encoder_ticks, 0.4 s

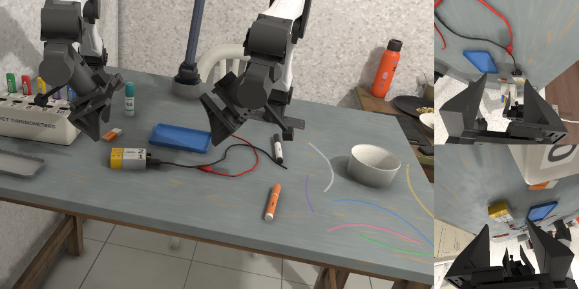R joints 20 45 54 79 53 -77, 465 -79 80, -17 57 -80, -98 -17 10, 75. L joints 5 31 68 89 55 -101, 434 205 114, -17 -56 -81, 97 -24 -4, 75. Camera 1227 308 550, -86 -13 -50, -21 97 12
2278,2554,2662,2948,2656,1176,75,2104,2400,2826,3061,2672,901,75

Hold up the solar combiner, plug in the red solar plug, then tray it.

2280,2595,2637,2943,2637,1048,75,2104,2400,2826,3062,2672,899,75
